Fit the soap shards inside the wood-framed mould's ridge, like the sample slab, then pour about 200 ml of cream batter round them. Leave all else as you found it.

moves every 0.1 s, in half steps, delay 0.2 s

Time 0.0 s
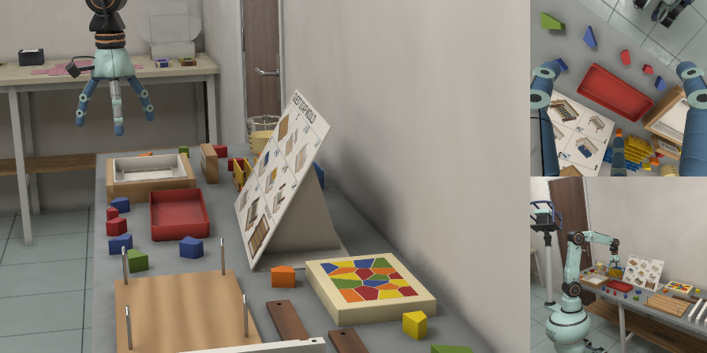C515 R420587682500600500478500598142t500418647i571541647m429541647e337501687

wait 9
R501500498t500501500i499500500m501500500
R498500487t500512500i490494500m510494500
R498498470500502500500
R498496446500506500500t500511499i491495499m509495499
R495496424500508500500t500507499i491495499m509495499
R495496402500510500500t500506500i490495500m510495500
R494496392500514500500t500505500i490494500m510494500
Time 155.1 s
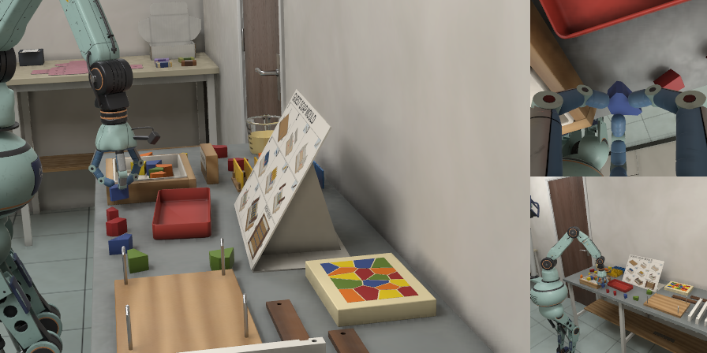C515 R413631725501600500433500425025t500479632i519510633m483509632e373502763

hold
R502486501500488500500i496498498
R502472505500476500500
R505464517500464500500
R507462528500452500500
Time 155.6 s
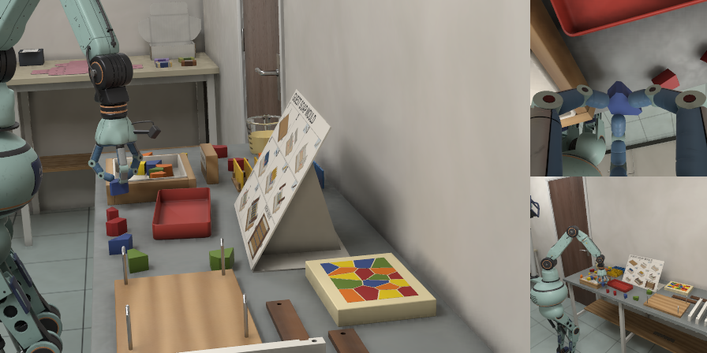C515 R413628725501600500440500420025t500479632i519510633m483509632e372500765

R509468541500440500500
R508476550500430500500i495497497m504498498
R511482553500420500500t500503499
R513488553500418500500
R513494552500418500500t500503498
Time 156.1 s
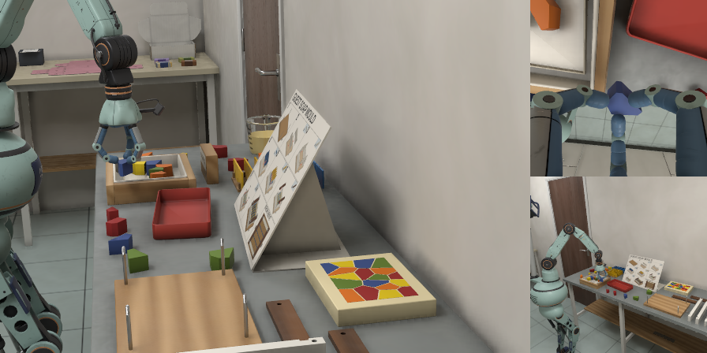C515 R415620737501600500497500400025t500479632i519510632m483509632e369494773

R511496553500416500500
R511498553502416501500
R511500553502416501500
R510502555500416500500
R511502553500418500500
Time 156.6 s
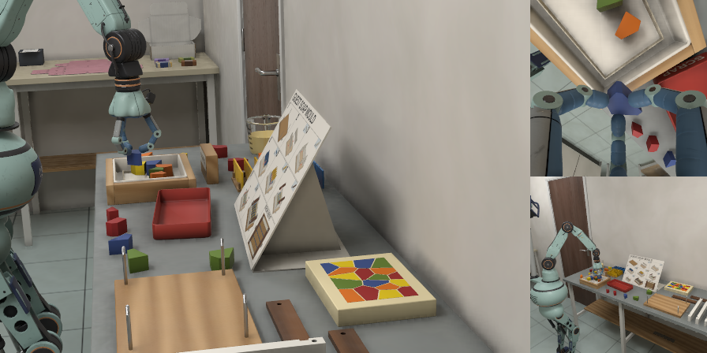C515 R418619751501600500569500428025t500479632i519510632m483509632e369492781

R512508555500420500500
R512514555500426500500
R510520548500436500500
R507526539500448500500
R504528525502462501500
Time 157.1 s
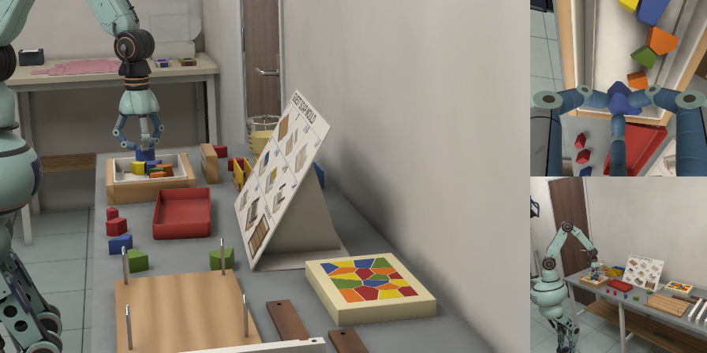C515 R421622766501600499600499492025t500479632i519510632m483509632e371492787

R502526511502474501500
R501516504500488500500
hold
hold
hold
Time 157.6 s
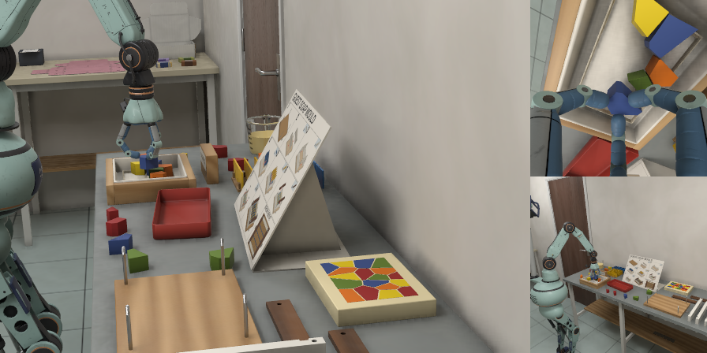C515 R422627770500600499599500513025t500479632i519510632m483509632e375494788

R503504499501500498500
R503510497501502496500
R501514498
R500516500
R504516501
R504518499
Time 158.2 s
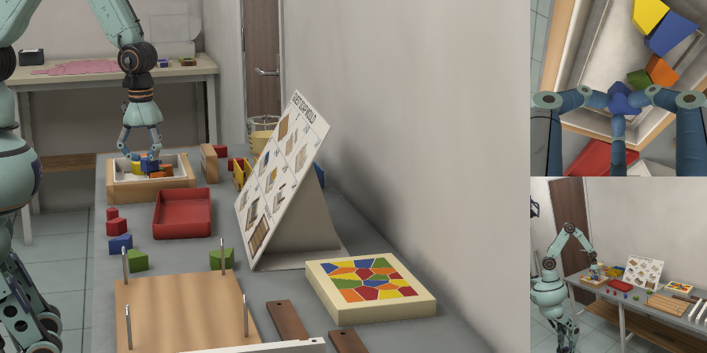C515 R422629769502600500599498512025t500479632i519510632m483509632e376496787

R506516500
R506514500
R504512499
R502508501
R502506501
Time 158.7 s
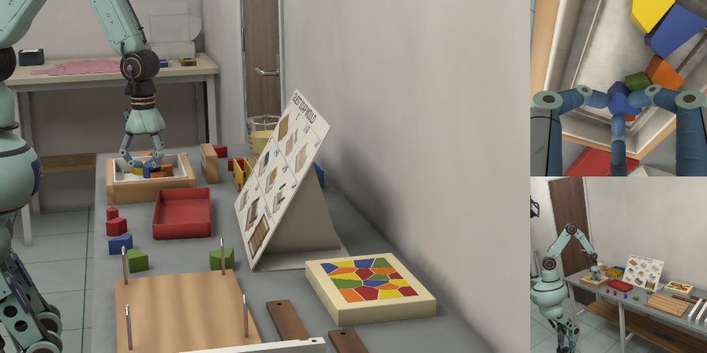C515 R423634769502600500599498512025t500479632i519510632m483509632e379498786

R499506502
R499506502
R499504502t500502499i496498498m503498499
R502502501t500501499i499499499m501499499
Rt500499500i501501500m499501500
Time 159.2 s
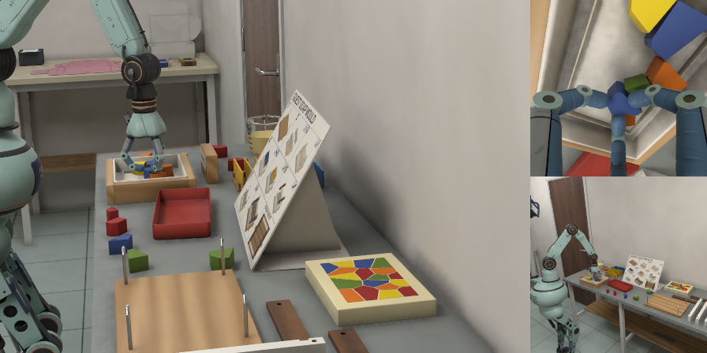C515 R424636770502600500599498512025t500479632i519510632m483509632e381500786

R500500500t500497500i503501500m497502500
hold
Ri501501500m497502500
hold
R500494500
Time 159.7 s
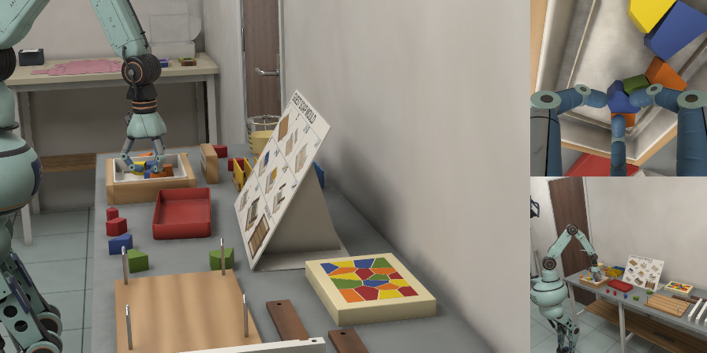C515 R424636770502600500599498512031t500476632i521511633m480511633e381500786

R500488500
R500478500
R500470500
R500466500
R500468500
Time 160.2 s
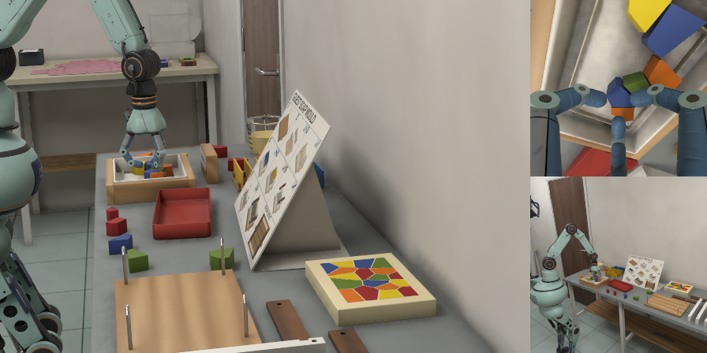C515 R424632770502600500599498512032t500476632i521512633m479512632e379498786

R500480500
hold
hold
hold
R501488503500504500500t500494500i505503500m495503500
R505474510500508500500
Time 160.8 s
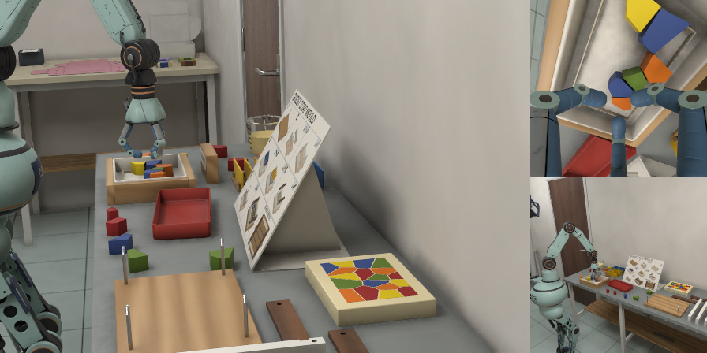C515 R424627770502600500599498512032t500476632i521512633m479512632e375495787

R515470529500516500500
R525474549500526500500
R535486568500536500500
R542496585502548501500
R548504596502560501500
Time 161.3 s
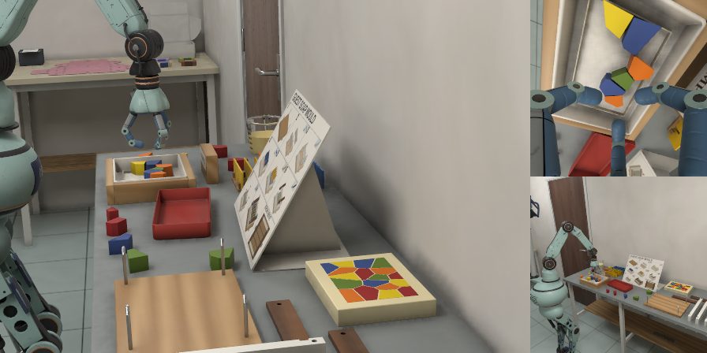C515 R428621778502600500600498496043t500470632i526514633m475515633e373493793

R551508601502568501500
R550510603502574501500
R550510603502578501500
R551508601503578499500
R550508603501578498500
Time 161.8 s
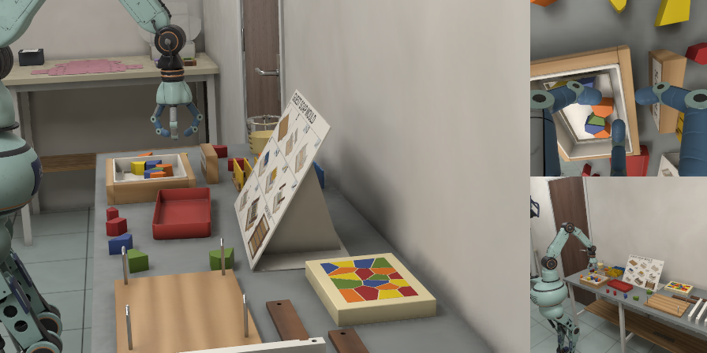C515 R440622802501600499584499445043t500470632i526514633m474515633e380497803

R550510603500576500500
R550510603502574501500
R548514596503564499500
R543518588501554498500
R536528572501542498500
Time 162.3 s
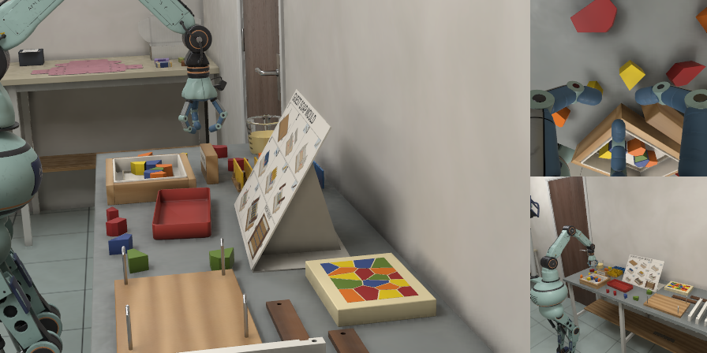C515 R455624833500600499521499402043t500470632i526514633m474515633e390510818

R527536554501532498500
R516536531503522499500
R508530513502514501500
R503516503
R500506500
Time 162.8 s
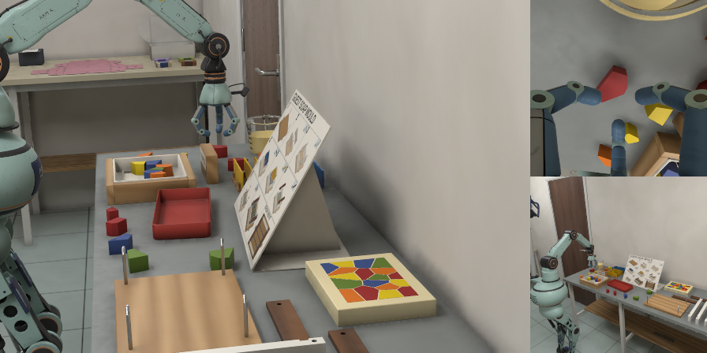C515 R462633848500600500489500401043t500470632i526514633m474515633e396521826

hold
R498500499
hold
R499508502501500498500
R499516504
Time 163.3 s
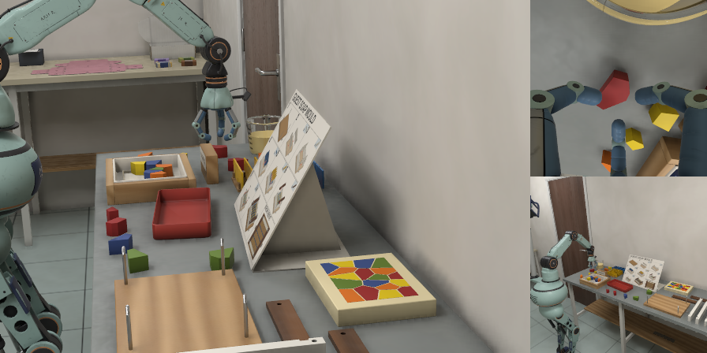C515 R462634848500600500487500401043t500470632i526514633m474515633e396521826

R499520502
R500518500
R500516500
R500514500
R500512500
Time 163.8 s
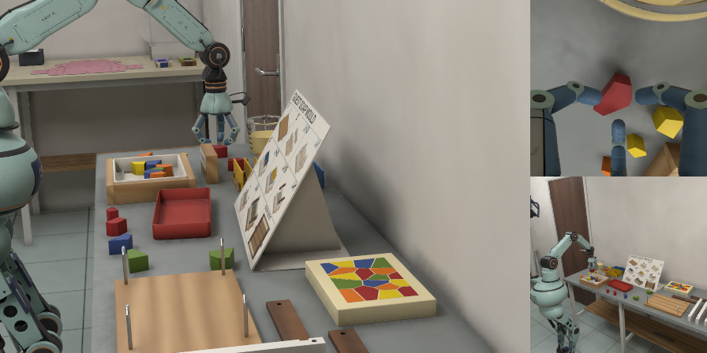C515 R462638849500600500487500401043t500470632i526514633m474515633e397523826

R500508500
R500504500
hold
Rt500502500i495498500m504498500
hold
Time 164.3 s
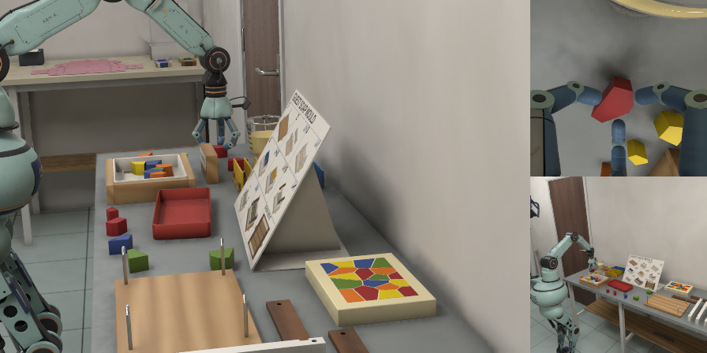C515 R462640849500600500487500401043t500470632i526514633m474515633e398524826

Rt500506500m504498500
Ri496497500m504498500
Ri496497500m504498500
Rt500499500i499499500m500499500
Rt500501499i497498498m503498498
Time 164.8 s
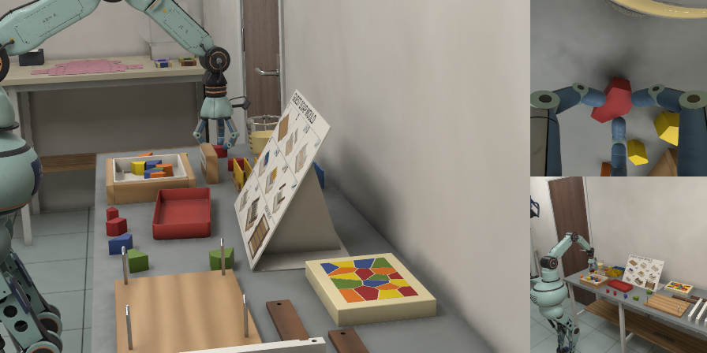C515 R462640849500600500487500401034t500475633i521512633m479513633e398524826

Rt500503498i495497496m505497496
Rm505497497
Rt500505498i494497497m505496497
Rm504496498
R500498500i496496498
R500492500
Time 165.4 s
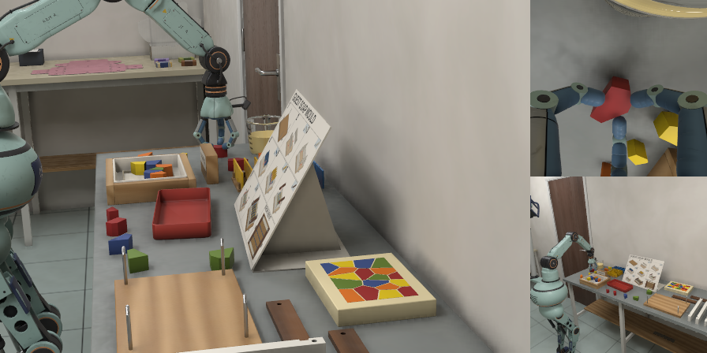C515 R462640849500600500487500401033t500474633i520512632m480513632e398524826

R500486500
R500480500
R500472500
R500466500
R500466500m503495498
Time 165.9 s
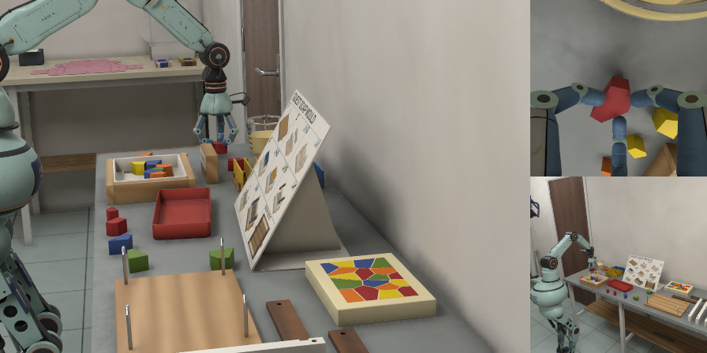C515 R462637849500600500487500401032t500474633i520512633m480513632e397523826

R500474500
R502484501
hold
hold
hold
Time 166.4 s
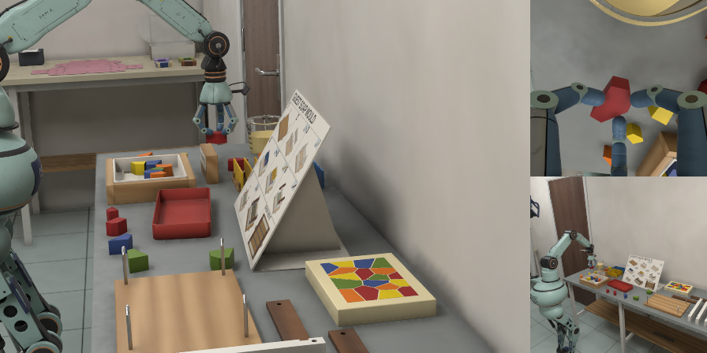C515 R462630849501600500487500401032t500474633i520512633m480512632e395519825

R498486499500496500500
R498470495500492500500
R492452482500484500500i497496498m502495498
R486442469500474500500
R476448453499466502500
R471462439497462501500
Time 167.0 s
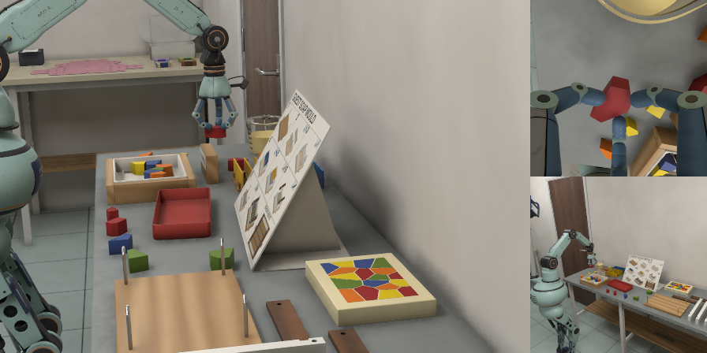C515 R461624847501600500494500400032t500474633i520512633m480512632e392515824

R465474426500454500500
R458484415499446502500
R454492403499436502500
R452500398499428502500
R451504395499424502500
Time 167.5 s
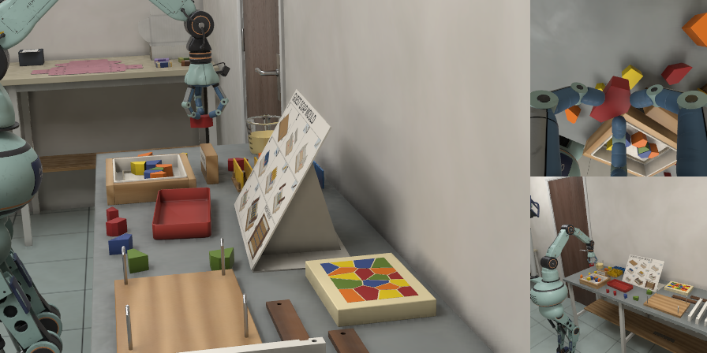C515 R451614826500600500541500409032t500474633i520512633m480512632e382500812

R448506392499418502500
R449506394499420502500
R448506392497420501500
R449508394497424501500
R449508394499426504500
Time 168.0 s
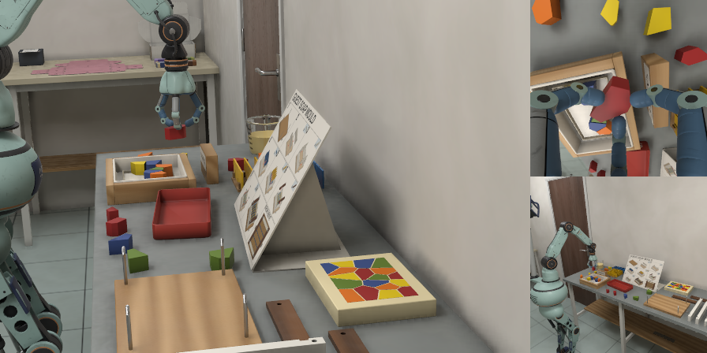C515 R439616800500600500588500453032t500474633i520512633m480512632e376494802

R451510395499434504500
R452516402499442502500
R461526420499454502500
R471536439499466502500
R483538464497478501500
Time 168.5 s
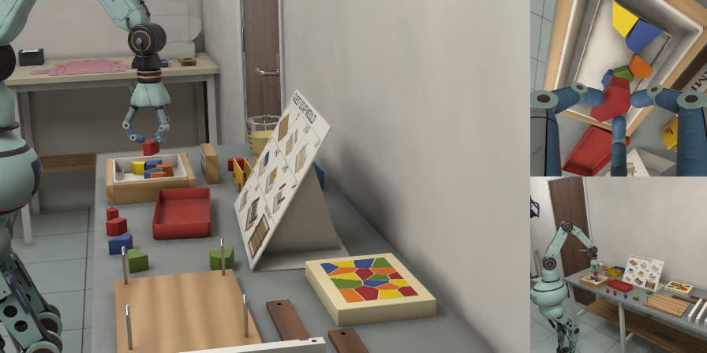C515 R424619769499600499598501520032t500474633i520512633m480512632e371492788

R493530485498488499500
R498518495500494500500
hold
hold
hold
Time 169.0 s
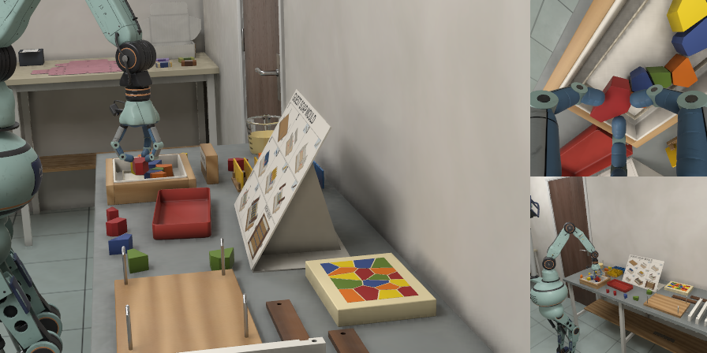C515 R420627762499600499594501535032t500473633i520512633m480512632e375495784

R503504499499498502500
R505510498
R503514499
R500514500
R500516500
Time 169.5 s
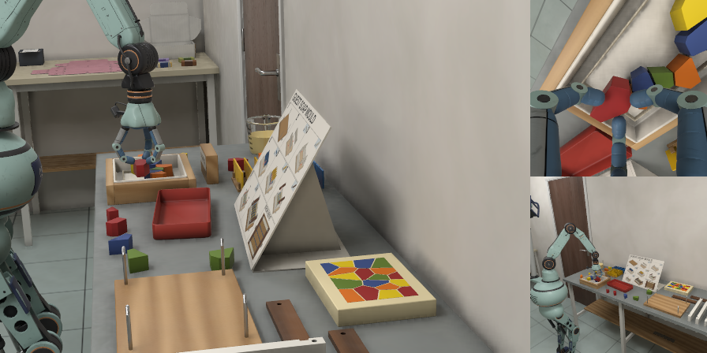C515 R421629762498600499593502535032t500473633i520512633m480512632e376497783

R502516501
R504516501
R504514501
R502512501
R500508500
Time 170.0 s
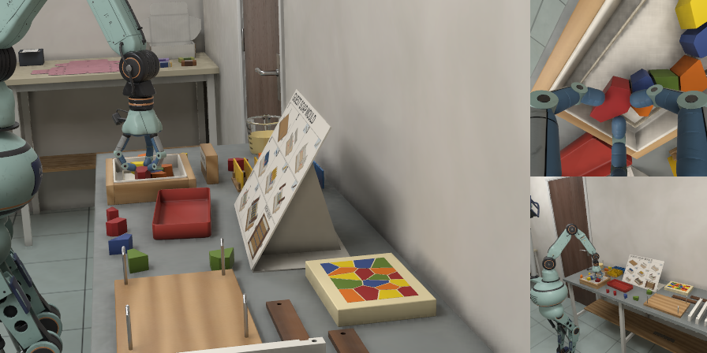C515 R422633762498600499593502535032t500473633i520512633m480512632e379499783

R501508498
R501508498
hold
R502502501t500504497i498497499m501496499
R500502500t500502499i499499500m500499500
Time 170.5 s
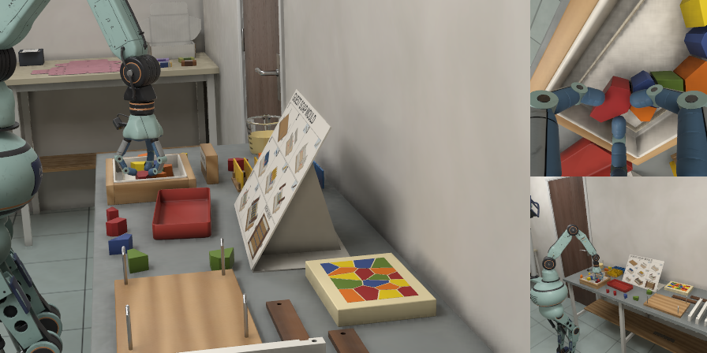C515 R422635762498600499594502535032t500473633i520512633m480512632e381500782

Rt500499500i501501500m499501500
Rt500497500i503502500m497502500
Rt500495500i504502500m496502500
Rt500498500i504502500m496502500
hold
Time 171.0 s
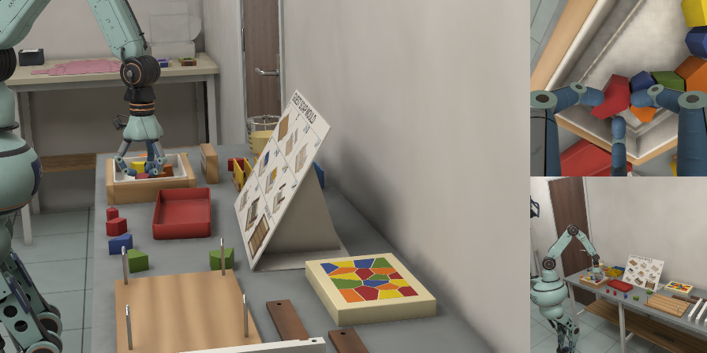C515 R422636762498600499594502535038t500471633i522513633m478513633e381501782

hold
Rt500501500
R500494500i501500500
R502488501
R500478500
R500470500
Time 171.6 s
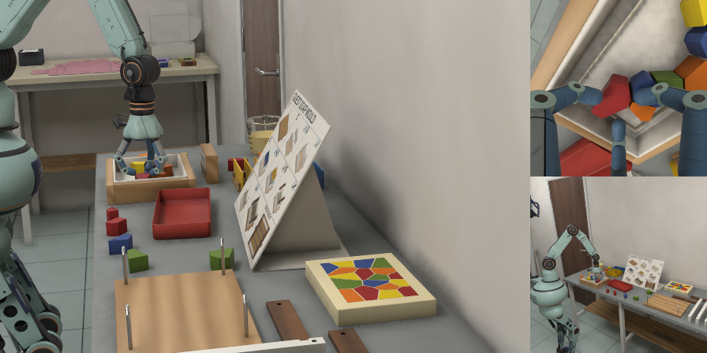C515 R422634762498600499594502535041t500471633i525514633m475514633e380500782

R500466500
R500468500
R500480500
hold
hold
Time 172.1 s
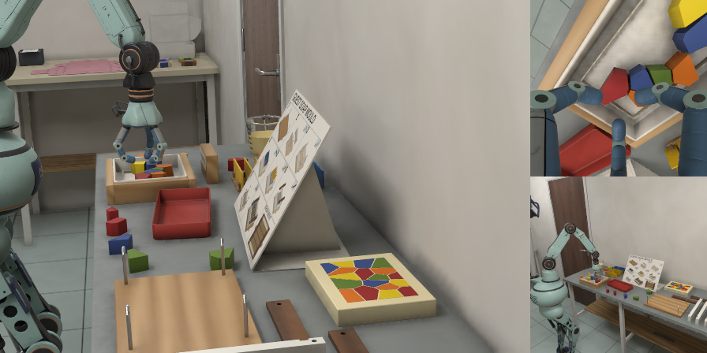C515 R422627762498600499594502535041t500471633i525514633m475514633e375496784

hold
R505486504502504501500
R511472510500510500500
R529468525501522498500
R548472545501534498500
R568482565500552500500
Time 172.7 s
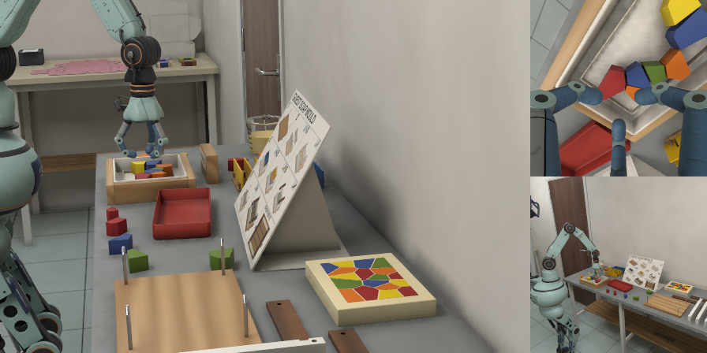C515 R424623763498600499595502530041t500471633i525514633m475514633e374494786

R581492576500566500500
R587498582501570498500
R588502585501568496500
R587504582501556498500
R583504577501538498500
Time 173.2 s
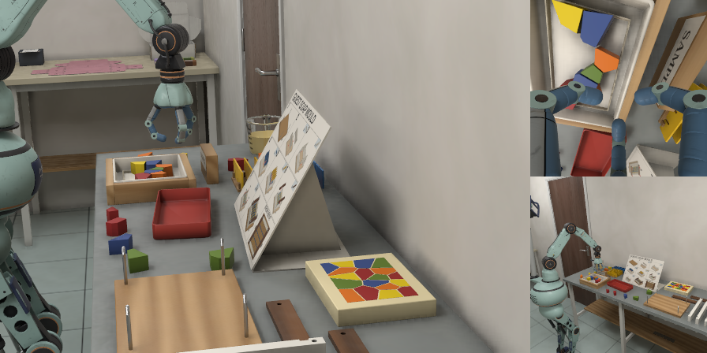C515 R444619783499600500597501475041t500471633i525514633m475514633e383500795

R578510573501520498500
R568516565
R560524558
R551530548
R538538537
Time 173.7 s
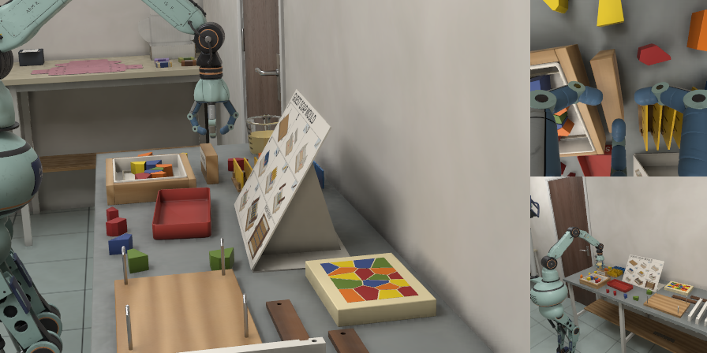C515 R465622803499600500588501453041t500471633i525514633m475514633e395513803

R528544527
R516542514
R508534507
R503518503
hold
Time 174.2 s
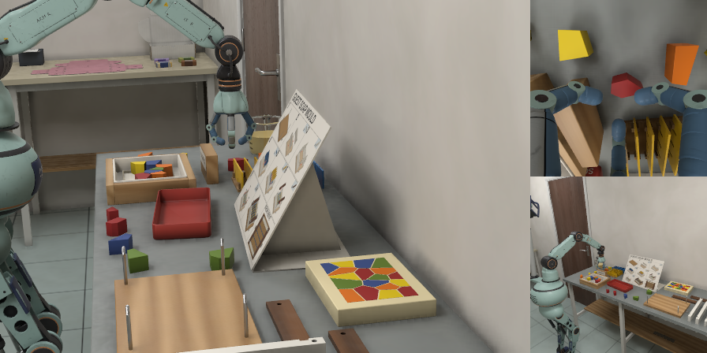C515 R473632811499600500588501453041t500471633i525514633m475514633e402524807

hold
R500500500
R500502500
R503508499
R504514499500502500500
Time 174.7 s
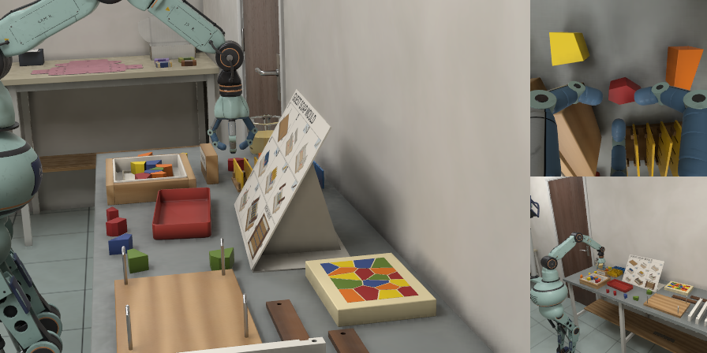C515 R474634811500600500588500453041t500471633i525514633m475514633e402524807

R504520499
R502520501
R500518500
R500514500
R500512500
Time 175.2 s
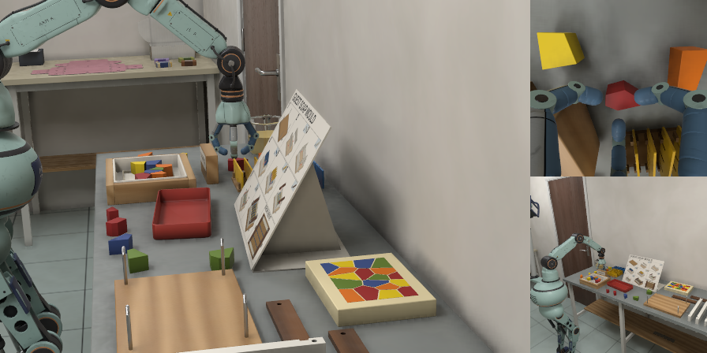C515 R474638811500600500588501452041t500471633i525514633m475514633e403527807

R500508500
hold
R500502500
Rt500506500i495497500m504497500
hold
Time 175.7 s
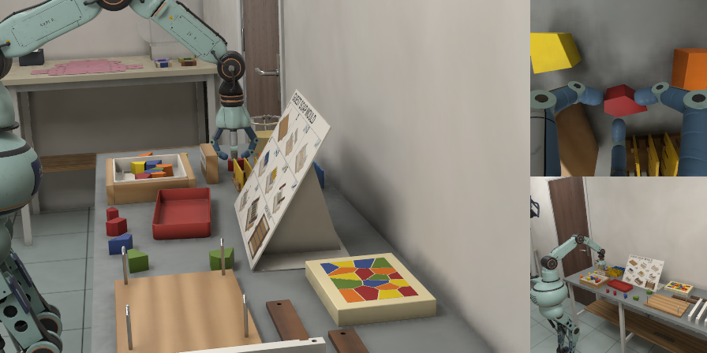C515 R475640811500600500588500452041t500471633i525514633m475514633e404529807

Rm504497500
Rt500503500i495497500m505498500
Rt500498499i499500499m501500499
Rt500500498i496498497m503498498
Rt500502498i494497496m505497497
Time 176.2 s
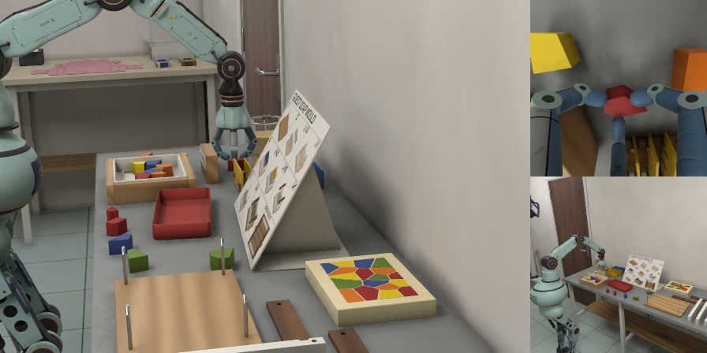C515 R475640811500600500588500452032t500476633i521512634m479512633e404529807

hold
Rt500502499i497498498m503499498
R500496500m504499498
R500492500i497499499
R500486500
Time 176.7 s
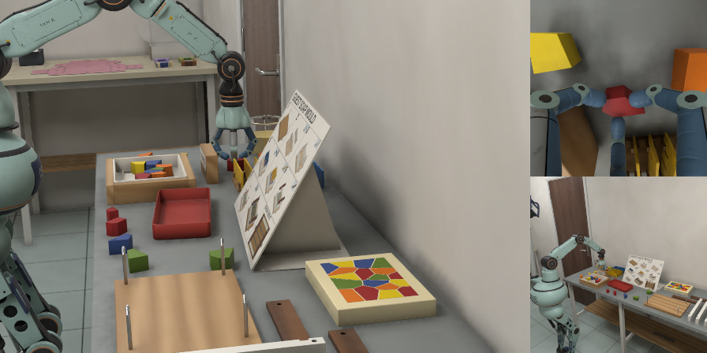C515 R475640811500600500588500452031t500476632i520511632m479511632e404528807

R500480500t500502500
R500472500i498499499m502499500
R500466500t500502500i498499499
R500468500t500504501i497498501m502498502
R500474500t500504501m502498502
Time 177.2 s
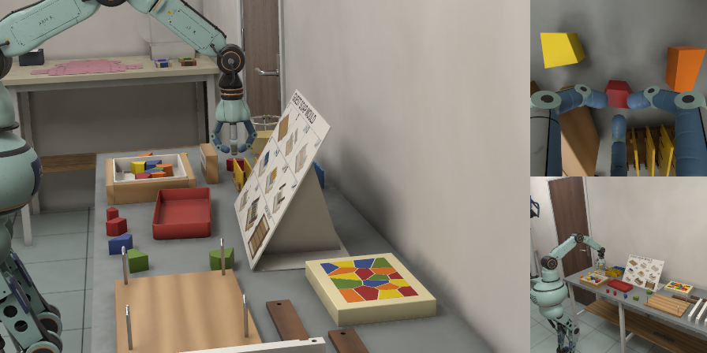C515 R475635811500600501588500452025t500478632i517510631m483510631e403526807

R501484498t500504501i497498502m503498502
Rt500504500i496498500m504498500
R500500500t500504500i496498500m505498500
Rt500505500i496497500m505497500
R500500500t500504500i496498500m504497500
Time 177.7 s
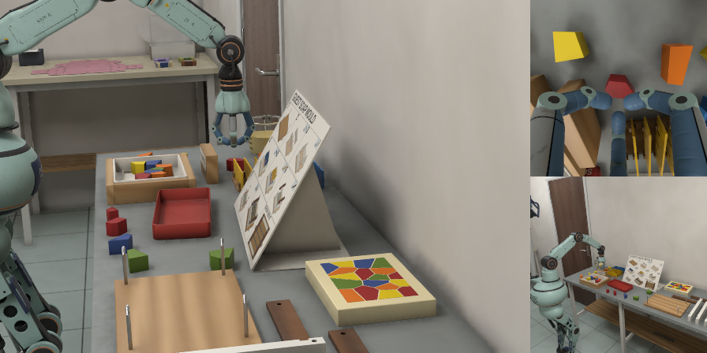C515 R474630811500600500588500452013t500484633i512507632m487507633e401523806

Rt500505500i496498500m504497500
Rt500505500i496498500m505497500
Rt500505500i496497500m505498500
Rt500495500i505503500m495503500
R500508500498492499500t500484501i516509500m484510499
